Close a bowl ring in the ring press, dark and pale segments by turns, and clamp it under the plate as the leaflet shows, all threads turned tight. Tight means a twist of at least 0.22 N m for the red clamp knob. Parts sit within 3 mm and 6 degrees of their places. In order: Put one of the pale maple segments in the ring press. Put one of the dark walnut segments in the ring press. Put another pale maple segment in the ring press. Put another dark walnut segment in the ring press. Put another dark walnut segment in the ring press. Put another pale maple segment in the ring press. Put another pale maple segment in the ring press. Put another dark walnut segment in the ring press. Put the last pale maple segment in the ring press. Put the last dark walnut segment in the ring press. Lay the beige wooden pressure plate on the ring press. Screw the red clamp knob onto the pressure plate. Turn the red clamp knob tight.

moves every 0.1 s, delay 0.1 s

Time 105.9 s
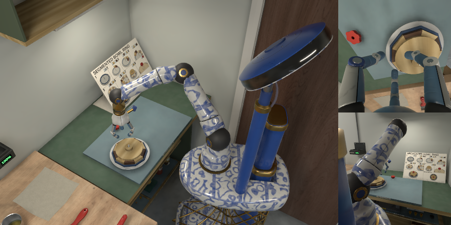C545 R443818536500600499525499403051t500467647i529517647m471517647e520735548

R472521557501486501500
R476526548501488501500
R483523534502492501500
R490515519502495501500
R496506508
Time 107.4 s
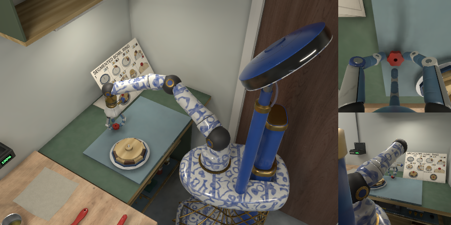C545 R429835564500600500547500412046t500468646i526515647m473515646e508757554

R500506500
hold
hold
hold
Rt500504500i496497500m504498500
Ri495497500
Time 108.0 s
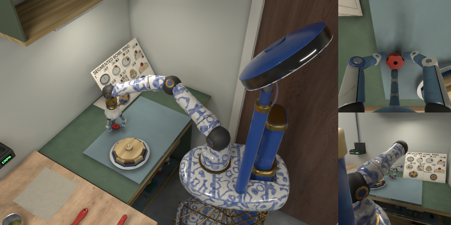C545 R429838564500600500547500412047t500469646i527516647m472516646e508759555

Rt500504500m504498500
Rt500504500i495497499m504498500
Rt500504500i499500499m504498500
Rt500504501m500500499
Rt500501500i495498499m503498499
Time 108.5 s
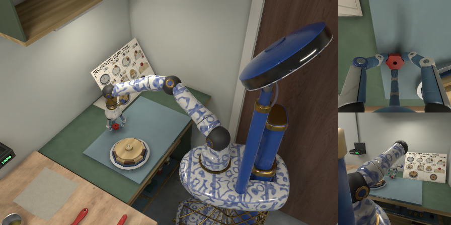C545 R429838564500600500547500412037t500474646i523513647m476514647e508758555

Rt500505498i490494497m509495497
Rt500506497i488492496m511493496
Rt500507497m511494496
R499497500i488494495
R499491500
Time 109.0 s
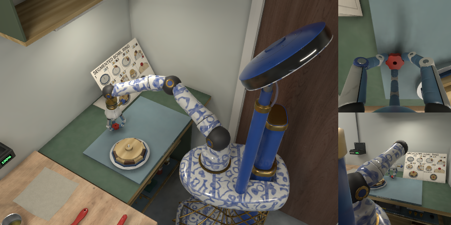C545 R429838564500600500547500412035t500475646i522512647m477513646e508758555

R500481499t500508497i487493495m511494496
R501466498500499500500i486492494m513493495
R504457492500495500500t500509496i485492493m514493494
R510457480500488500500t500510496
R517466466500479500500
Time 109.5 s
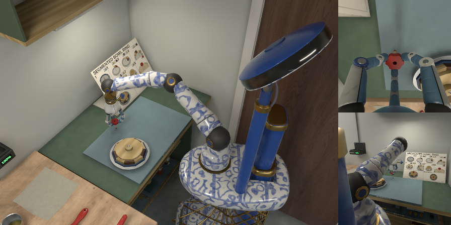C545 R429825562500600500549500413035t500475646i522512647m478513646e510752553

R524479453500471499500e523476500
R529490444500466499500
R530496440499463499500
R530499440499463499500
R528500444499465499500
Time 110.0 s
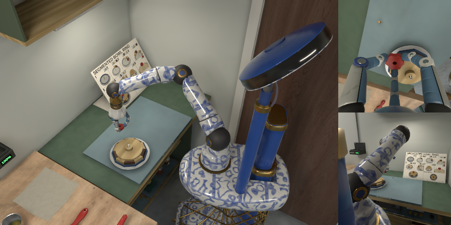C545 R442815538499600501586501448034t500475646i522512647m478513646e520739552

R524500453499471499500
R517500466499479499500e502498500
R510501480499488499500e500502502
R505501491499495499500
hold
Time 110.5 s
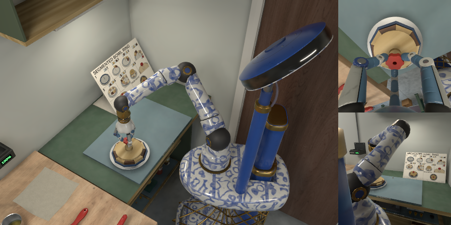C545 R452815517500600501600500491034t500475646i522512647m478513646e524735551

hold
hold
hold
R501502500499500500500
R501503500
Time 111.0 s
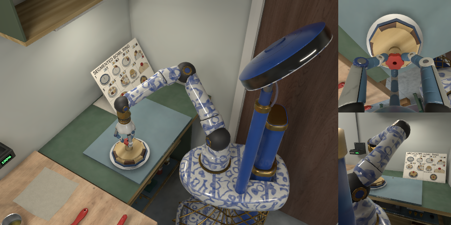C545 R452815517500600501600500492034t500475646i522512647m478513646e523735551

R500505500
R500505500
R500506500
R500505500
R500505500
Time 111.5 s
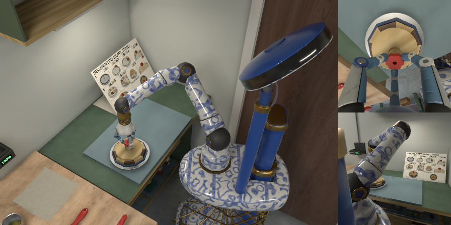C545 R453818517500600500600500492034t500475646i522512647m478513646e523736552

R500504500
hold
hold
R500501500500513500500t500511496i484491493m516492493
R500501500500528500500t500511495i483491492m517492492
